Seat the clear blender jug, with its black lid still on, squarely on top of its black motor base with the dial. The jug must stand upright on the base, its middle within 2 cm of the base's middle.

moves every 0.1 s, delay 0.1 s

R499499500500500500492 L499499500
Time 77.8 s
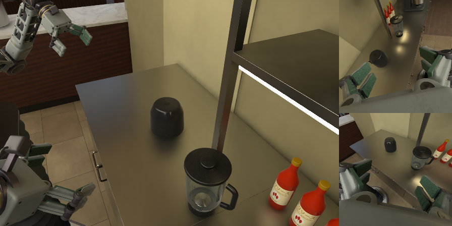C538 R452597325531560574578529444112e376640255 L415593472565564459448499415112e313630517

R503501500
R510505501500500499485
R518510501499500498500
R525514501499500497489
R532518502499500497500
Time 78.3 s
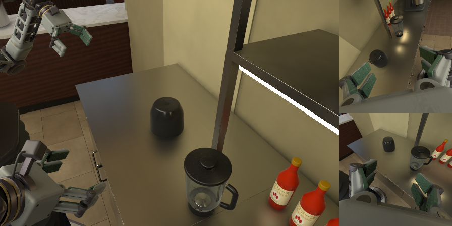C538 R456600326531560573578527444094e377639254 L415593472565564459448499415112e313630517

R538522503499500496490
R541523503499500495500
R541523502499501495490
R541524502499501496500
R541524502499501496490e516489495
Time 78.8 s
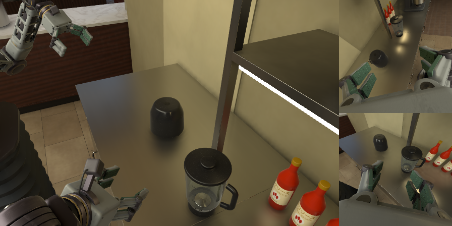C538 R480615328535560572580521444069e383637253 L415593472565565459448499415112e313630517

R541524503499501495500
R541525503498501495490
R541524502498501495500 L498499500
R541524502499501495490
R541525503499501495500
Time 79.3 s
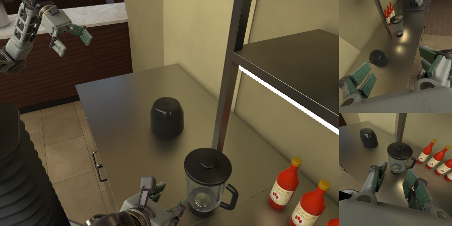C538 R504629330540559571582513444049e393631251 L415593471565565459448499415112e313630517

R541524503499501494491
R540524502499501494500
R539523502498502495500
R536521502498502496500
R530517501499501496500
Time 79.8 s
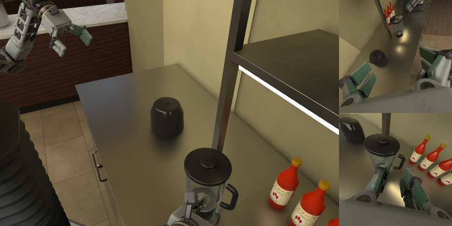C538 R527644332545557569582504443035e407626253 L415593471565565460448499415112e313630517

R522512501499501496500
R515508501
R508504501500501498500
hold
R499498500
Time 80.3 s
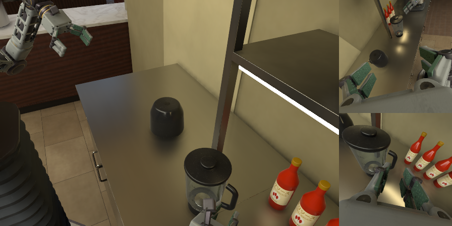C538 R537651332548556568582500442035e415627258 L415593471565565459448499415112e313630517

hold
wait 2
R498498500
R497497500
R497496500
hold
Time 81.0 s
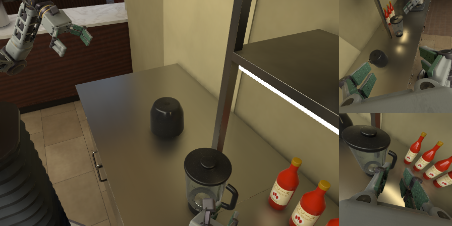C538 R536650332548556568581500442035e414627258 L415593471565565459447499415112e313630517

hold
hold
R502504506
R506510513501500499500
R510515519
R512518523502500498500
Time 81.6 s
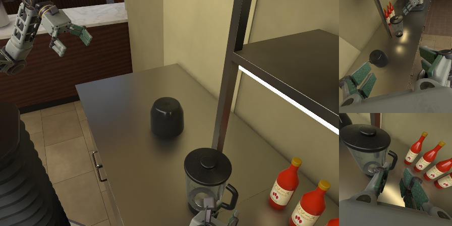C538 R538653335548555568581500442035e416628260 L415593471565565459448499415112e313630517

R513520524502500498500
R513521524502500498500
R513517523
R513514521
R511511518
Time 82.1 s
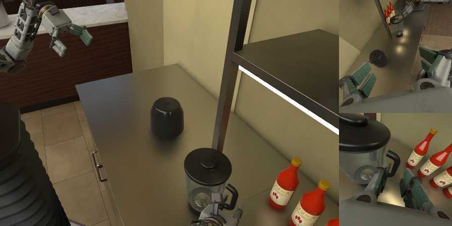C538 R546664348549552570582500443035e423637272 L415593471565565459448499415112e313630517

R509509515
R507507512
R506506509
R503503505
hold
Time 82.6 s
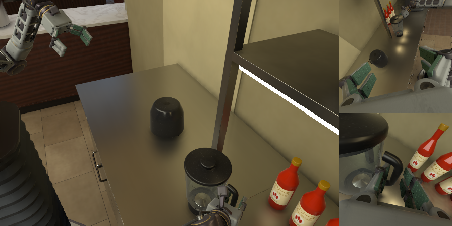C538 R551670356549552570582500443035e428640281 L415593472565565459448499415112e313630517

hold
R498498500500500500465
hold
hold
hold
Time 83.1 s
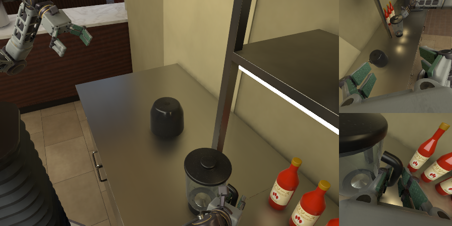C538 R552671357549552570582500442018e428640281 L415593471565565459448499415112e313630517

hold
hold
R499491500
R499483499501500500500
R499477499
R499477499504501502500e504498503 L497498500
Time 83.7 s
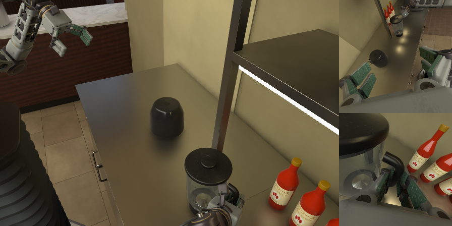C538 R552669357550552569582498442018e429639280 L415593472565565459448499415112e313630517

R498483500
R497491500503500502500
hold
R499496500503500502500
hold
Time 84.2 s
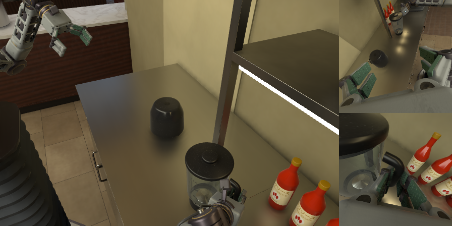C538 R552663356550551570582500442018e429638280 L415593471565565459448499415112e313630517

R497495500
R492491503502500503500
R486487506502499503500
R481483511502497503500
R477480514502497502500
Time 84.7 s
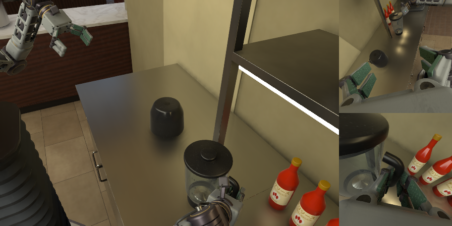C538 R550662358549552570582502442018e428637278 L415593471565565459447499415112e313630517

R474475520502497502500
R471472525502497502500
R471470530502498502500
R472470534502498502500e505500505
R475469536e509502511
